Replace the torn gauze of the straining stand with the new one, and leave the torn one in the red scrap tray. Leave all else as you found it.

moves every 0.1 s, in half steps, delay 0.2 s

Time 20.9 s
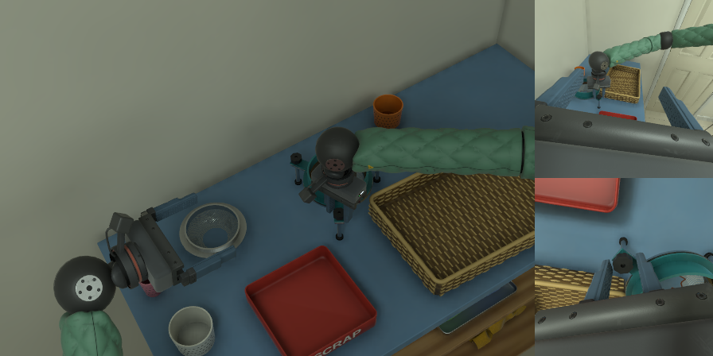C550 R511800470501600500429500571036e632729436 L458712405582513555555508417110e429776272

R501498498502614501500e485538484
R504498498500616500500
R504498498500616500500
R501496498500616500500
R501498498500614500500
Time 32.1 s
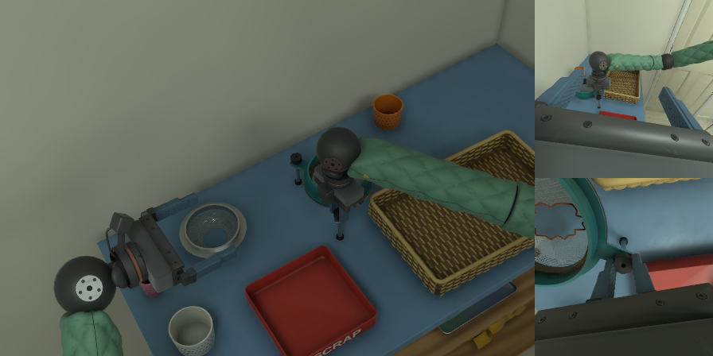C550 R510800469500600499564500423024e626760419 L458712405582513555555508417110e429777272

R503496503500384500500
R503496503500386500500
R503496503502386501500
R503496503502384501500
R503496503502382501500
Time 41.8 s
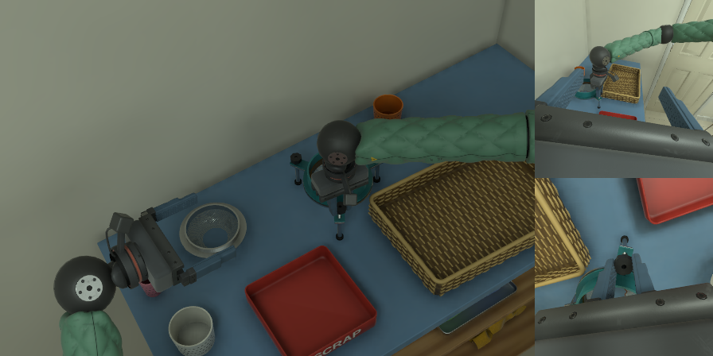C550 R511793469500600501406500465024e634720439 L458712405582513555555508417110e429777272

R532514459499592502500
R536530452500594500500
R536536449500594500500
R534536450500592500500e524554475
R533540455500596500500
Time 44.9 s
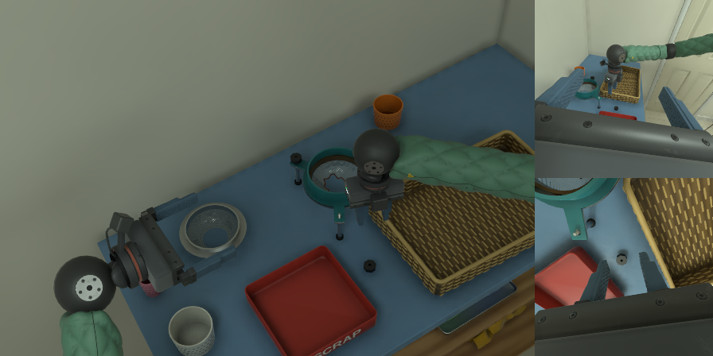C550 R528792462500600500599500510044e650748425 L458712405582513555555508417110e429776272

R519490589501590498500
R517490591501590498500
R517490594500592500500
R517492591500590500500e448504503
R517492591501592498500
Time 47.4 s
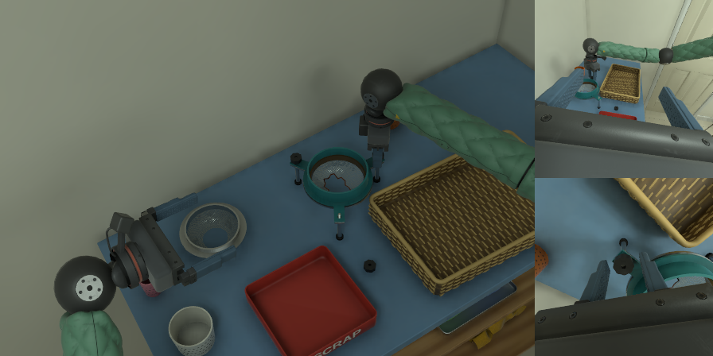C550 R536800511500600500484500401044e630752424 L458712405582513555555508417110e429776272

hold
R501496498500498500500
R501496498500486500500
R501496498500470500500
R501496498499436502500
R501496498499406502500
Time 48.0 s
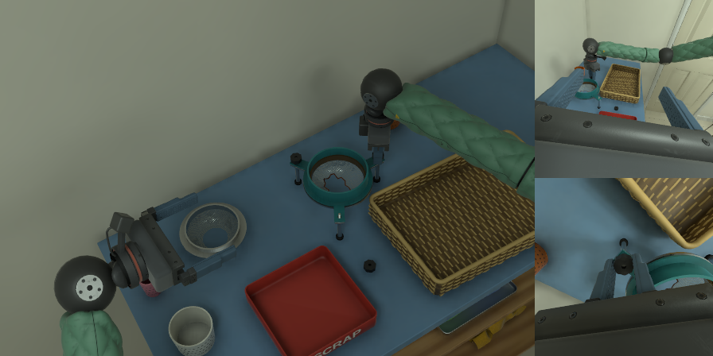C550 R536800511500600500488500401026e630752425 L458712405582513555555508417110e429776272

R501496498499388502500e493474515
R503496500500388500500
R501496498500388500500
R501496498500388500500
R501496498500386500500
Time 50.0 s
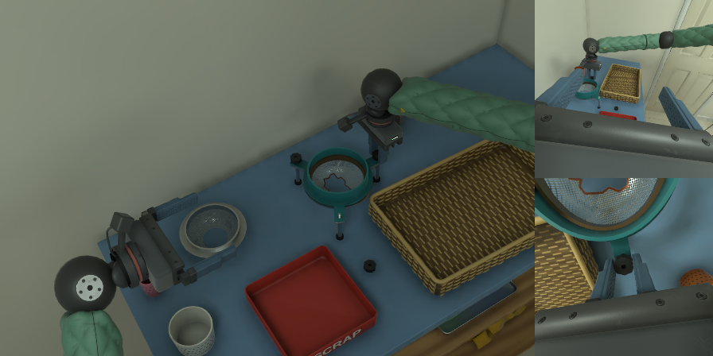C550 R536800511500600500443500582026e639729436 L458712405582513555555508417110e429777272

R501496498500388500500
R501496498500388500500
R501496498500388500500
R503496497500394500500
R503496497500432500500
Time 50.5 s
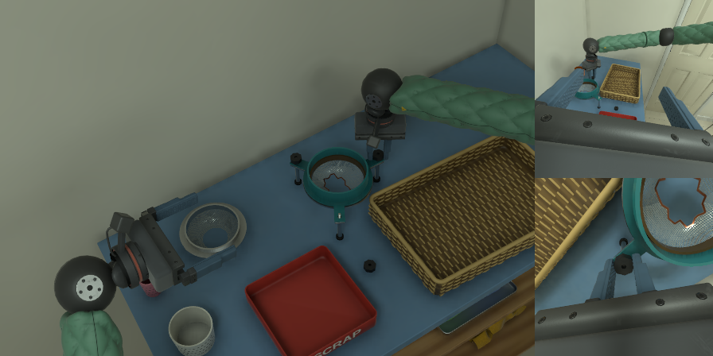C550 R536800511500600500400500495026e639724438 L458712405582513555555508417110e429777272

R503496497500472500500
hold
hold
R503496497500500500511
hold
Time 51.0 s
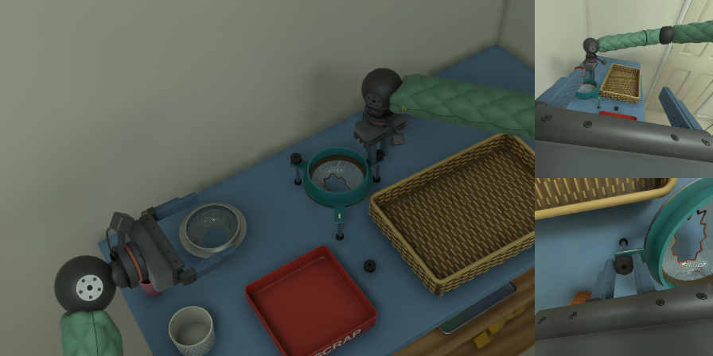C550 R536800511499600500415500447026e640722438 L458712405582513555555508417110e429777272

hold
R501496498
R501498498500508500500
R501498498500546500500
R501496498500588500500e474524494
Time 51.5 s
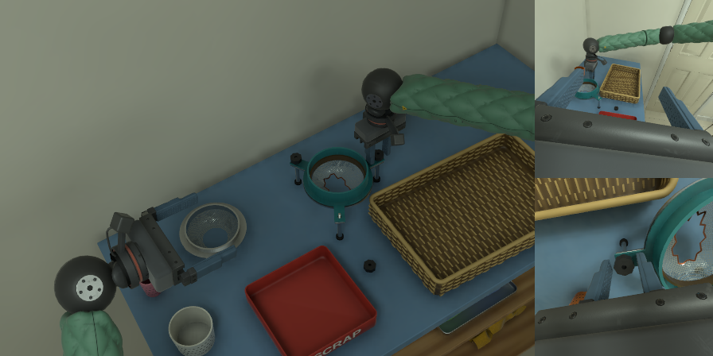C550 R536800511499600500415500447037e640722438 L458712405582513555555508417110e429777272

R501496498500612500500
R501498498500614500500
R501496498501614498500
R500498497500616500500
R500498497500616500500
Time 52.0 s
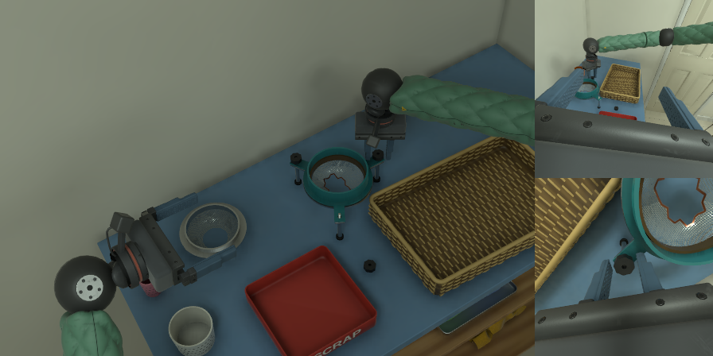C550 R536800511500600500402500518037e639725437 L458712405582513555555508417110e429776272

R501498498500618500500
R501496498500616500500
R503496497500614500500
R503498497500614500500e474528491
R503498497501614498500
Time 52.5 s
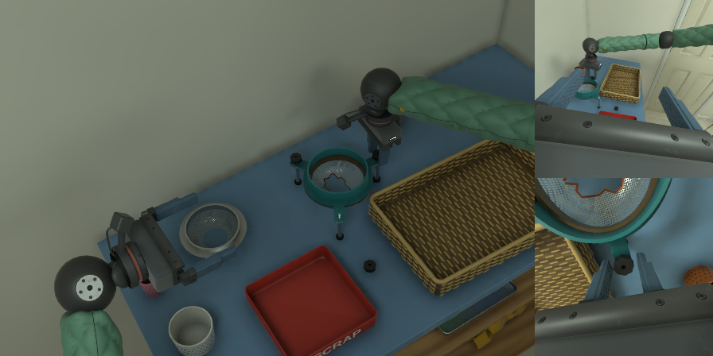C550 R536800511500600500467500594037e638729436 L458712405582513555555508417110e429776272

R501498498501616498500
R501496498500612500500
R501496498500614500500
R501496498500614500500
R500498497500614500500e469528487
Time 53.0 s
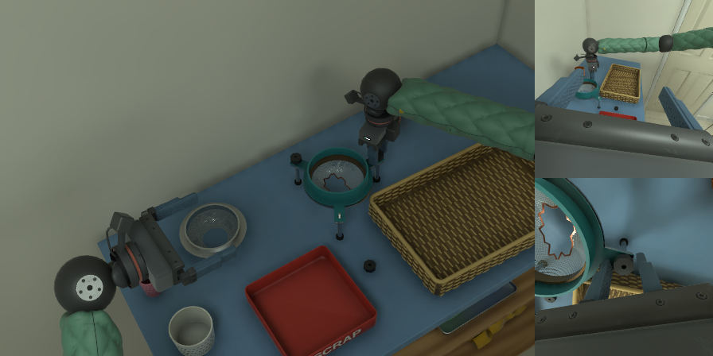C550 R536800511500600499564500577037e637735433 L458712405582513555555508417110e429777272

R503498497501618498500
R503498497501616498500
R501498498500616500500
R501496498500614500500
R501496498500616500500e465528486
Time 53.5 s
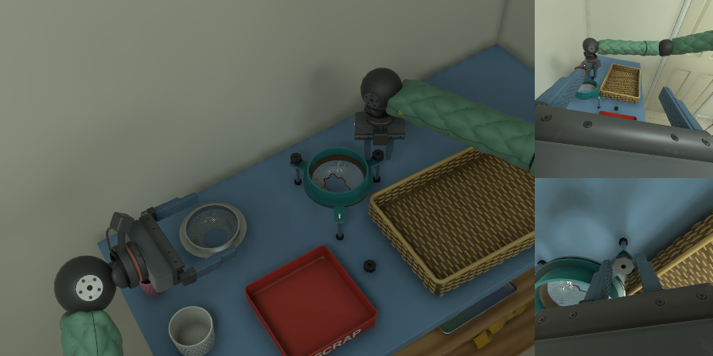C550 R536800511500600499598500483037e635741430 L458712405582513555555508417110e429777272

R501498498501614498500
R501498498500616500500
R501496498500614500500
R501496498500606500500
R503498497500568500500
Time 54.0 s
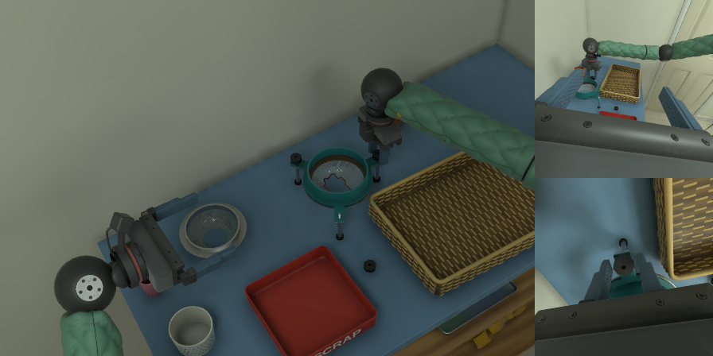C550 R536800511500600500535500406037e632748427 L458712405582513555555508417110e429777272

hold
R501498498500504500500
R501498498500500500464
hold
hold
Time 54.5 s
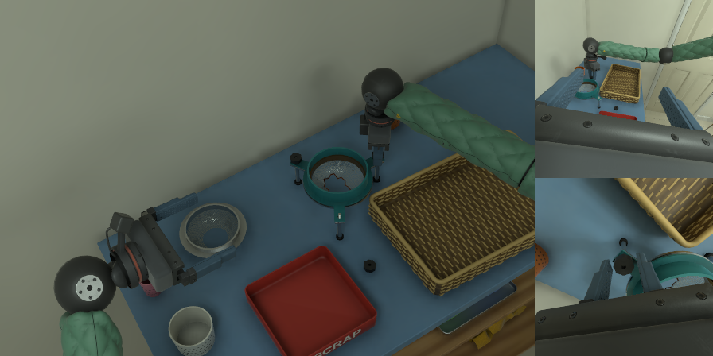C550 R536800511499600500484500401037e630752425 L458712405582513555555508417110e429777272

hold
R501496498500492500500
R501496498500454500500
R501496498500412500500
R501496498500390500500e490474515
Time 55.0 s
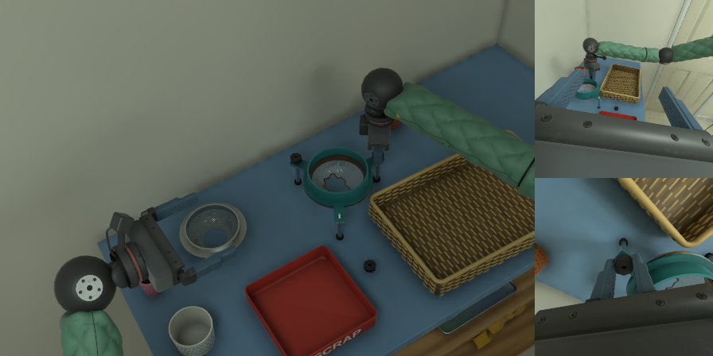C550 R536800511500600500486499401025e630751425 L458712405582513555555508417110e429777272

R501496498500384500500
R501496498500382500500
R501496498502384501500
R501496498502386501500
R501496498500384500500
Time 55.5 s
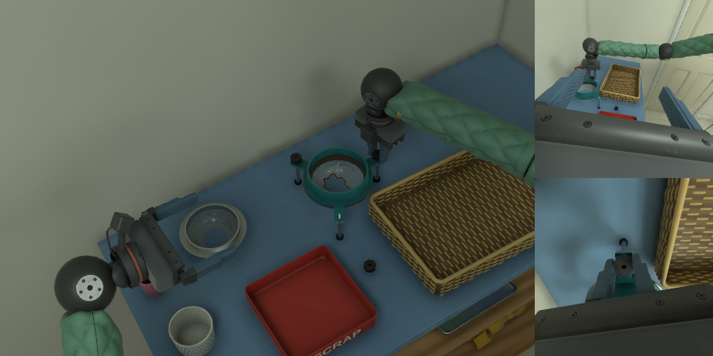C550 R536800511500600499571499430025e633745428 L458712405582513555555508417110e429777272

R501496498500384500500
R501496498500384500500
R501496498500386500500e485482508
R501496498500386500500
R501496498500384500500
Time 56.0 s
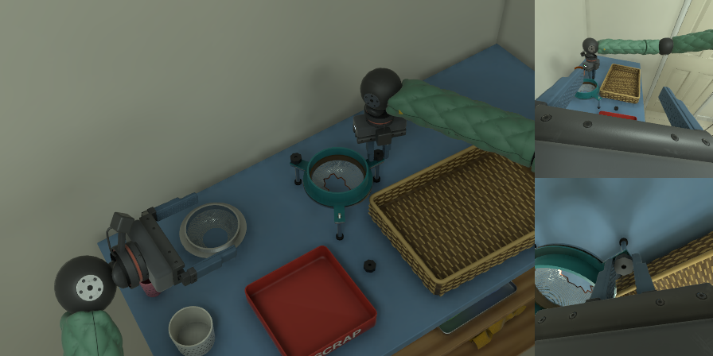C550 R536800511501600500596500526025e636738432 L458712405582513555555508417110e429777272

R501496498500386500500
R501496498500386500500
R501496498499382502500
R501496498499384502500
R501496498500384500500
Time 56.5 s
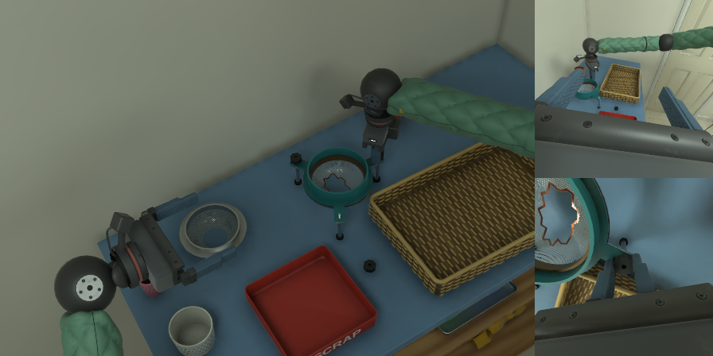C550 R536800511501600500527500596025e638732434 L458712405582513555555508417110e429777272

R501496498500384500500e480490504
R501496498500386500500
R501496498500384500500
R501496498500384500500
R501496498500384500500
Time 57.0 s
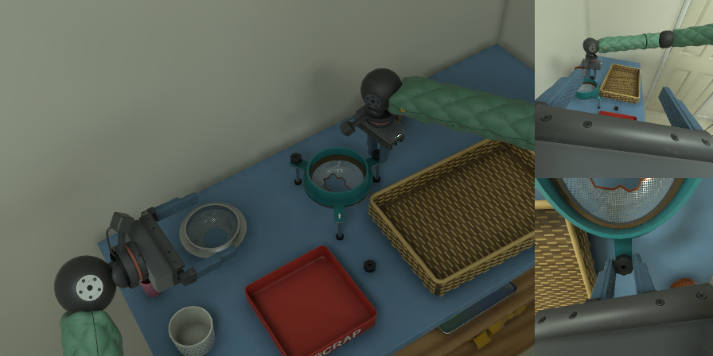C550 R536800511500600501430500571025e639728436 L458712405582513555555508417110e429776272

R501496498500386500500
R501496498500386500500
R501496498500394500500
R501496498500430500500
hold
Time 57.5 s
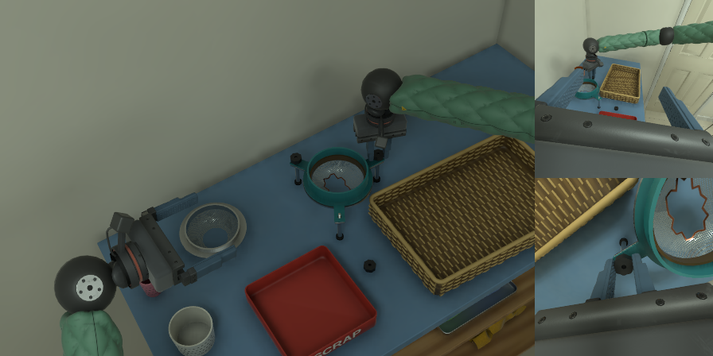C550 R536800511500600500403500475025e639723438 L458712405582513555555508417110e429776272

hold
R501496498500500500500
hold
R501496498500500500511
hold
hold
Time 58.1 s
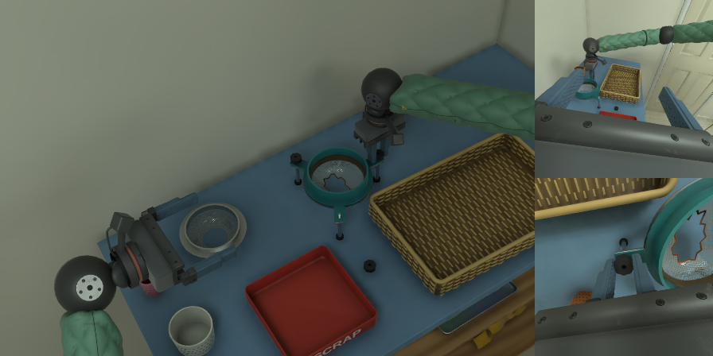C550 R536800511500600500415500447025e640722438 L458712405582513555555508417110e429776272

hold
R503496497500508500500
R503496497500546500500
R503496497500588500500e475522495
R501498498500610500500
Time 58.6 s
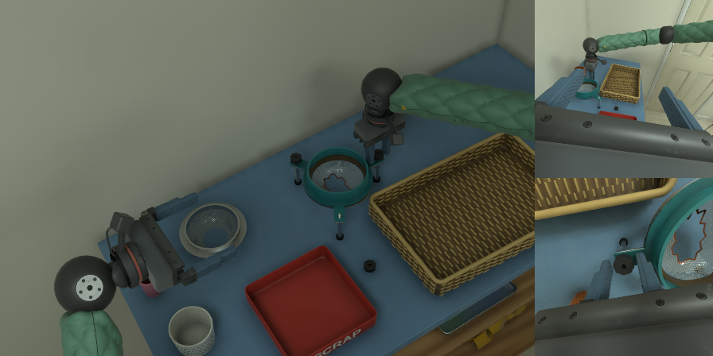C550 R536800511500600500414500449036e640722438 L458712405582513555555508417110e429776272

R501500498500614500500
R501498498500616500500
R501496498500614500500
R501498496500614500500
R501498496500614500500
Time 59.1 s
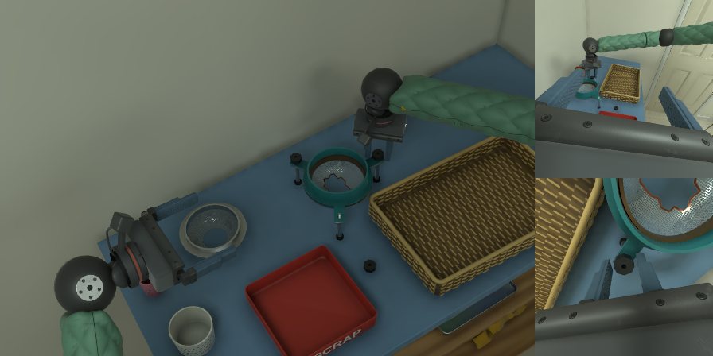C550 R536800511500600500407500538036e639726437 L458712405582513555555508417110e429776272

R501496498501614498500e471526491
R501496498500614500500
R501498498500616500500
R503498500500618500500
R501496498500614500500
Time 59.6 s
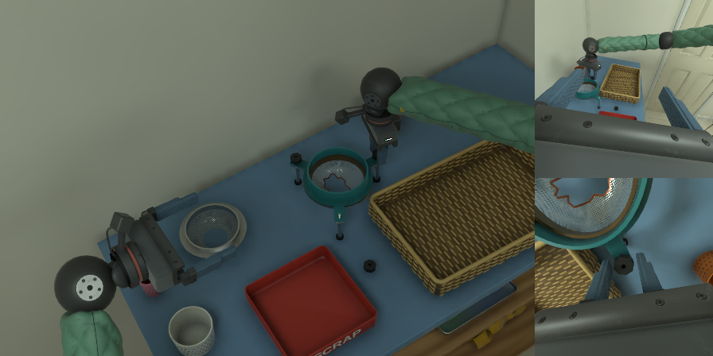C550 R536800511500600500485500599036e638731435 L458712405582513555555508417110e429776272

R503498497500614500500
R501496496501616498500
R501496498501616498500
R500498497500616500500e468530488
R501498498500616500500
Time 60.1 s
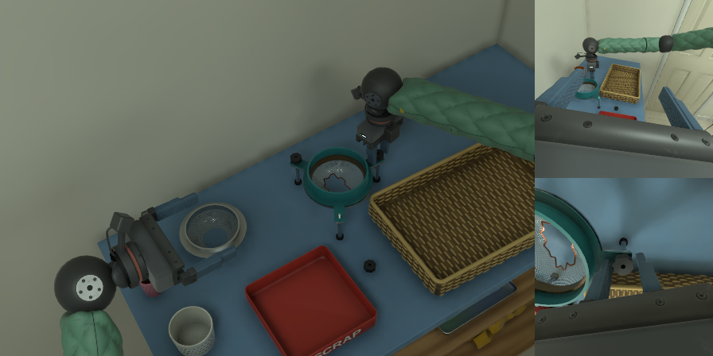C550 R536800511500600500578500562036e637735433 L458712405582513555555508417110e429776272

R503498497500614500500
R501496498500616500500
R501496498500616500500
R501498498500614500500
R501498498501616498500e463528484
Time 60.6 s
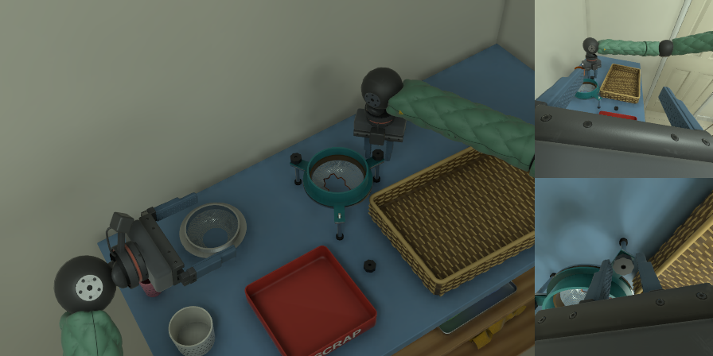C550 R536800511500600499593500463036e635742430 L458712405582513555555508417110e429777272

R501496498501614498500
R501498496500614500500
R501498498500608500500
R504498498500568500500
R503496500500526500500
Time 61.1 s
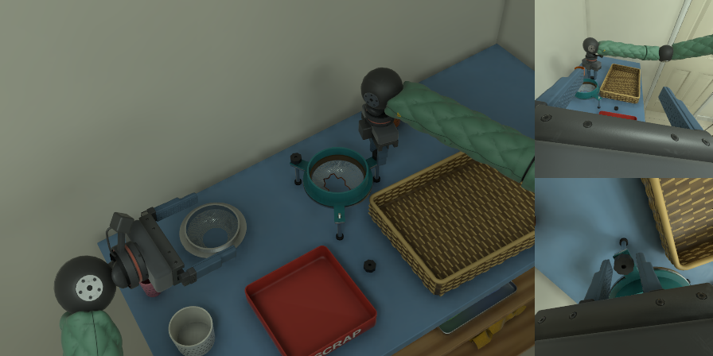C550 R536800511500600500515500401036e632749426 L458712405582513555555508417110e429776272

R501496498
R500498497500500500464
hold
R501496498
hold
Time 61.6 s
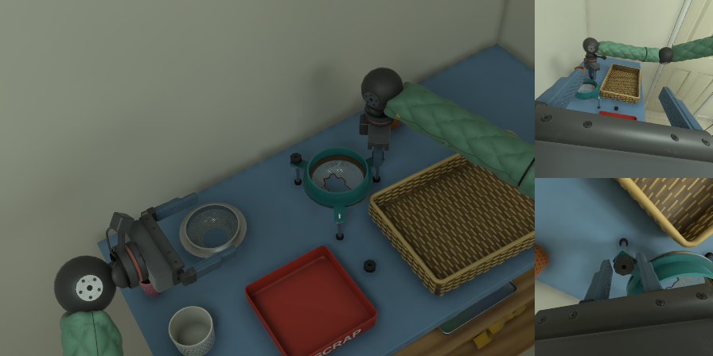C550 R536800511500600500484500401035e631751425 L458712405582513555555508417110e429776272

R501496498500492500500
R501496498500454500500
R501496498500412500500
R501496498500388500500
R501496498500386500500
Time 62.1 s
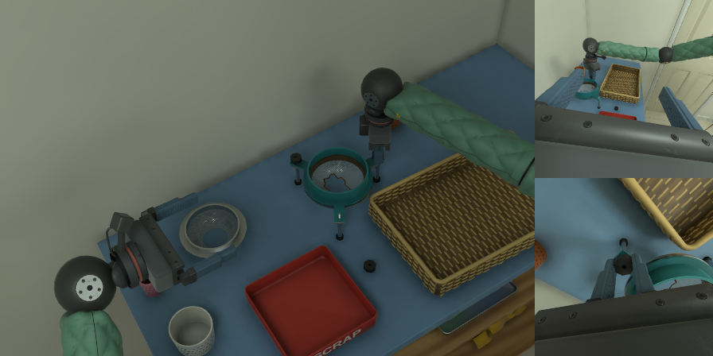C550 R536800511500600500497500400024e631750426 L458712405582513555555508417110e429776272

R501496498500384500500e491476513
R501496498500384500500
R503496497500382500500
R501496498500386500500
R501496498500384500500
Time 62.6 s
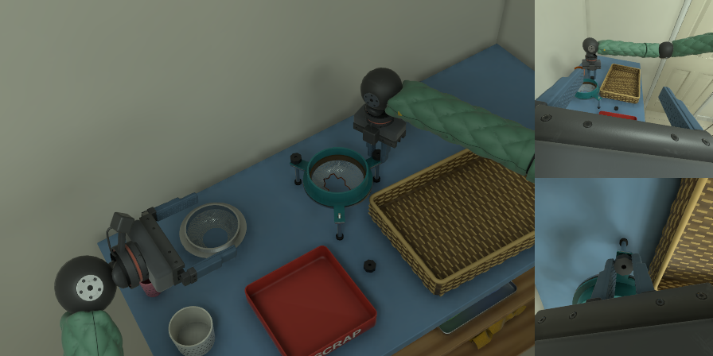C550 R536800511500600500584500446024e634743429 L458712405582513555555508417110e429777272

R501496498500384500500
R501496498500386500500
R501496498500386500500
R501496498500386500500e481484507
R501496498500386500500
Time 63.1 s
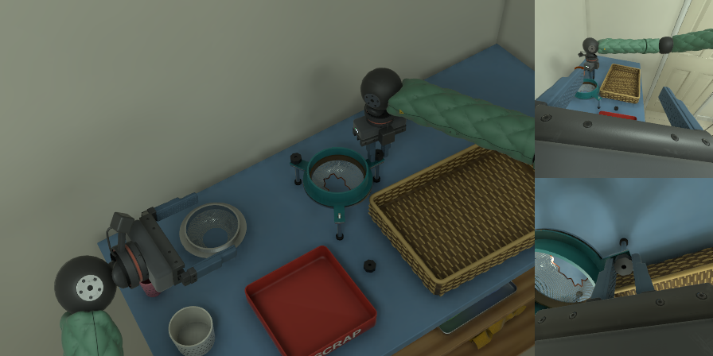C550 R536800511500600500589500546024e637736433 L458712405582513555555508417110e429777272

R501496498500384500500
R501496498500386500500
R501496498500384500500
R501496498500384500500
R501496498500384500500
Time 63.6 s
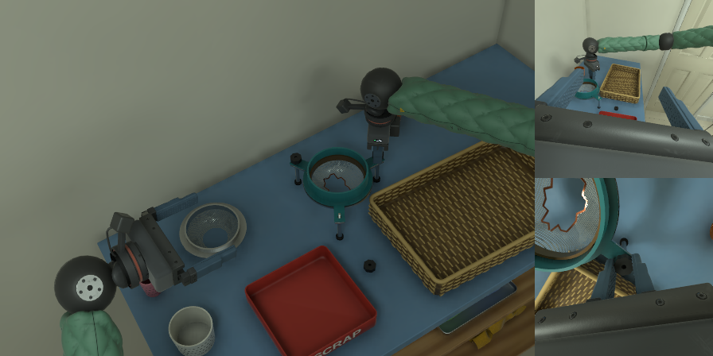C550 R536800511500600500506500600024e638731435 L458712405582513555555508417110e429776272

R501496498502384501500
R501496498500384500500e479494503
R501496498500384500500
R501496498500384500500
R501496498500384500500
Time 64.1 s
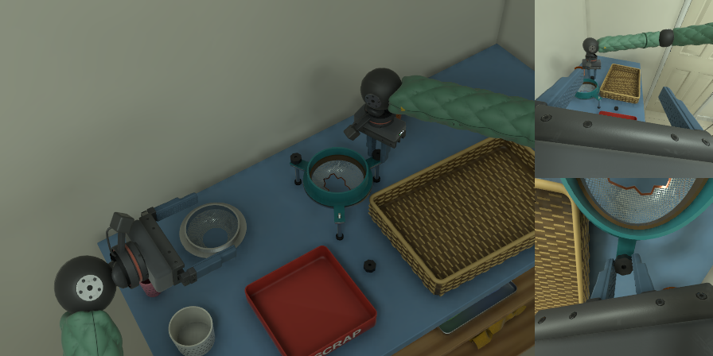C550 R536800511501600500417500555024e639726437 L458712405582513555555508417110e429776272

R501496498500384500500
R501496498500392500500
R501496498500430500500
hold
R501496498500496500500
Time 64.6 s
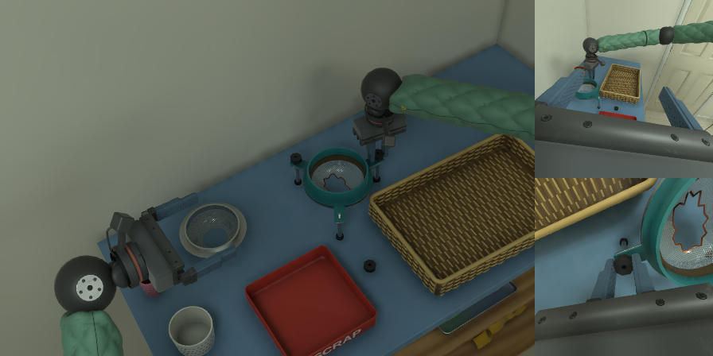C550 R536800511500600500409500458024e639722438 L458712405582513555555508417110e429776272

hold
hold
R501496498500500500512
hold
hold
hold
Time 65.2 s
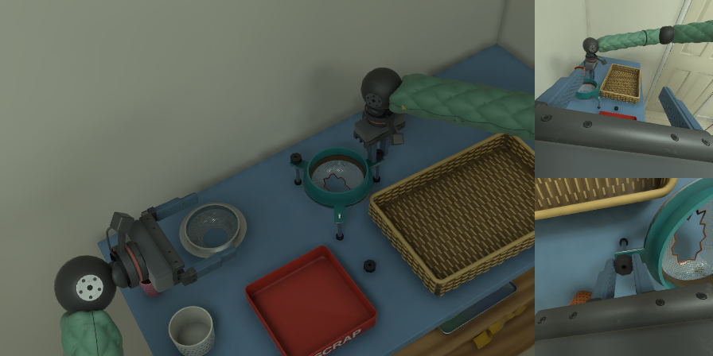C550 R536800511500600500415500447025e639722438 L458712405582513555555508417110e429776272

R503496497500508500500
R503496497500546500500
R503496497500588500500
R501498498500612500500
R501498498500614500500
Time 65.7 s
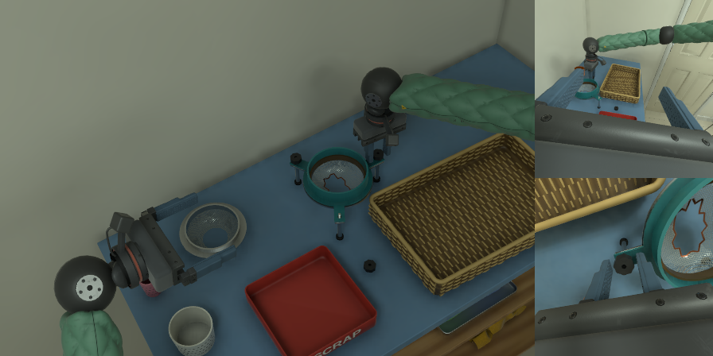C550 R536799511500600500406500467036e639722438 L458712405582513555555508417110e429776272

R501498498500616500500e475526492
R503498497500618500500
R501498498500614500500
R500496497500614500500
R500496497501616498500
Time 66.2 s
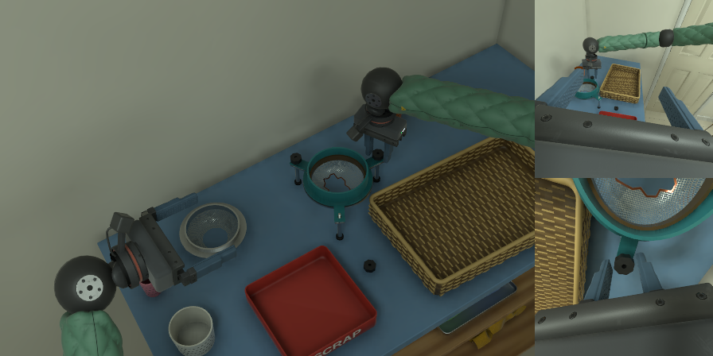C550 R536800511500600500424500564036e639726437 L458712405582513555555508417110e429777272

R501496498501614498500
R503498497500616500500
R504498498500616500500e471528491
R503498497500616500500
R501498498500616500500
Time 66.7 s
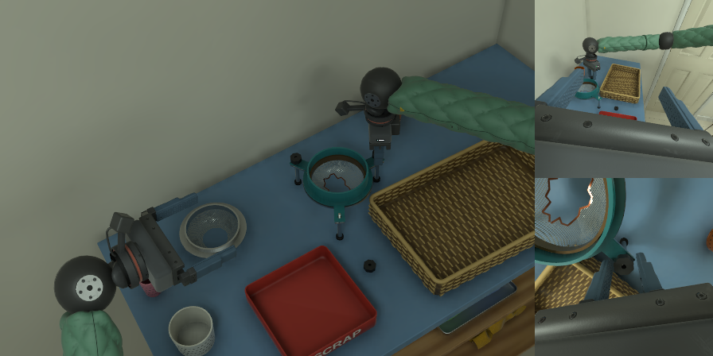C550 R536800511500600500517500599036e638730435 L458712405582513555555508417110e429777272

R501496498501614498500
R501496498501614498500
R500498497500614500500
R501498498500616500500
R501496498500618500500e469528487
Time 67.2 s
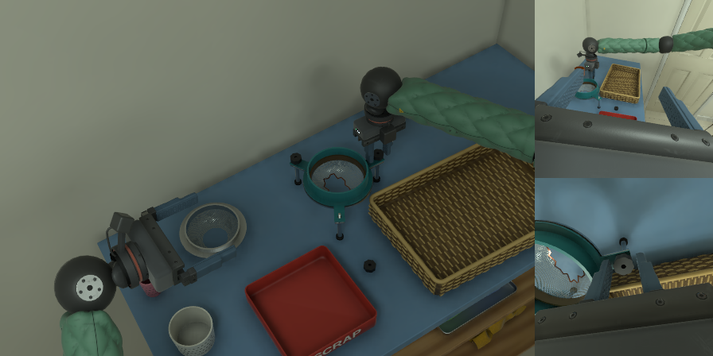C550 R536800511500600499593500536036e637736433 L458712405582513555555508417110e429776272

R503498497501616498500
R503498497501614498500
R501496498500606500500
R501498498500570500500
hold
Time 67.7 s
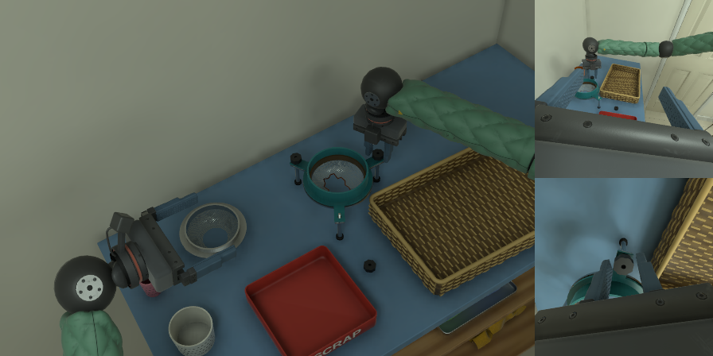C550 R536799511500600500577500437036e635743430 L458712405582513555555508417110e429776272

hold
R501496498500500500464
hold
hold
hold
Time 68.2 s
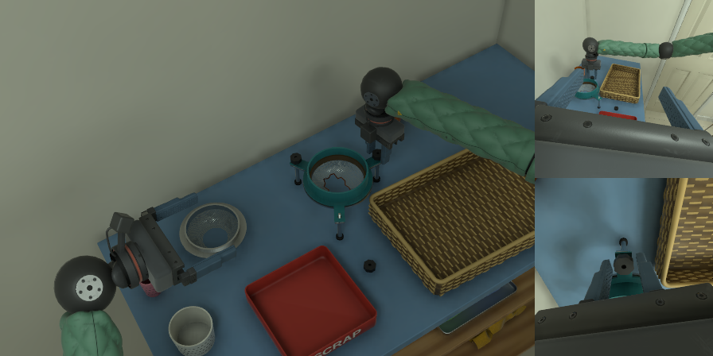C550 R536800511500600499563499422027e634745429 L458712405582513555555508417110e429776272

R504496498502492501500
R504496498502452501500
R503496497500412500500
R501496498500388500500e484478513
R501496498500384500500
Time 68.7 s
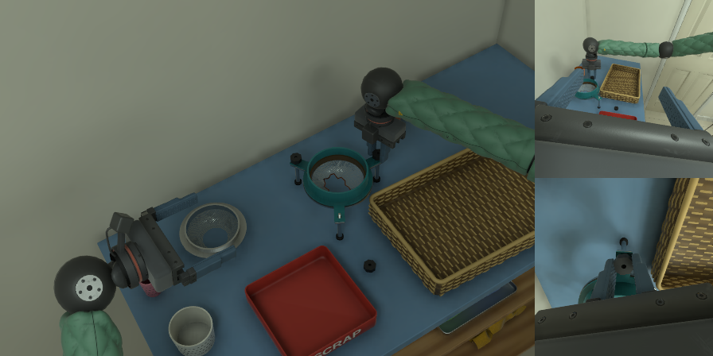C550 R536800511500600500578500438024e635744429 L458712405582513555555508417110e429776272

R501496498500384500500
R501496498500384500500
R501496498500384500500
R501496498500386500500
R501496498500384500500
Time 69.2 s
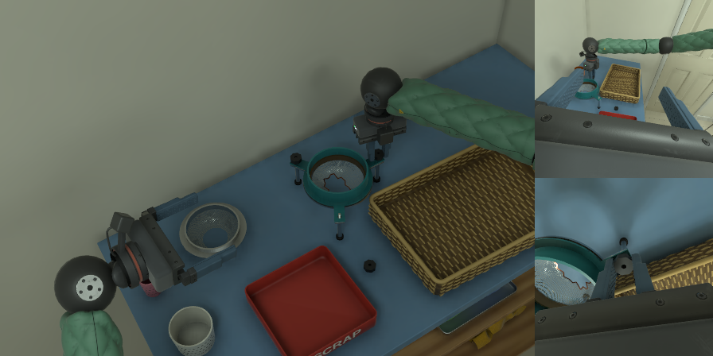C550 R536799511500600500593500536024e637737432 L458712405582513555555508417110e429777272

R501496498500384500500
R501496498500386500500e482488506
R501496498499384502500
R501496498499386502500
R501496498500384500500
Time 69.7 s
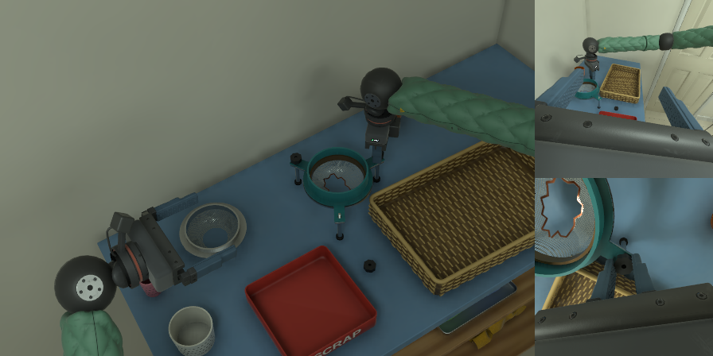C550 R536799511501600500517499599024e638732435 L458712405582513555555508417110e429777272

R501496498500384500500
R501496498500384500500
R501496498500386500500
R501496498500386500500
R503496497500386500500
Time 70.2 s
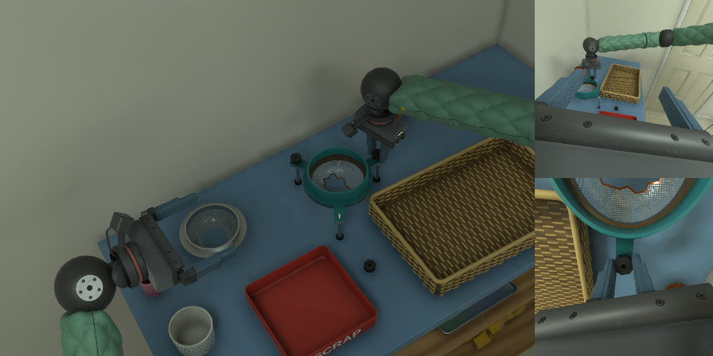C550 R536799511500600501423500563024e639727437 L458712405582513555555508417110e429777272

R503496497500384500500
R501496498500386500500
R501496498500394500500
R501488498500432500500
R501480498500474500500e480504499
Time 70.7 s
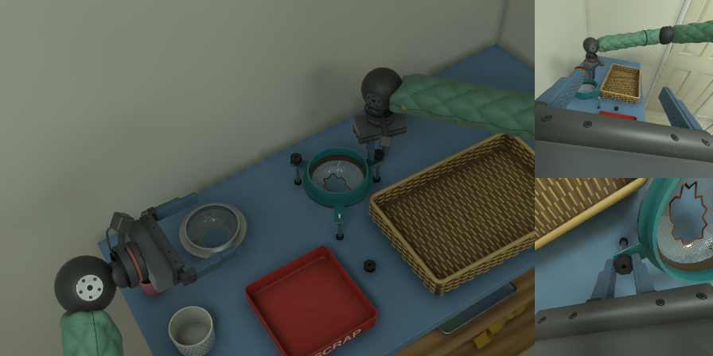C550 R536799511500600501406500466024e640722438 L458712405582513555555508417110e429777272

R503478497
R503482497
R501486498500500500500
R501494498
hold
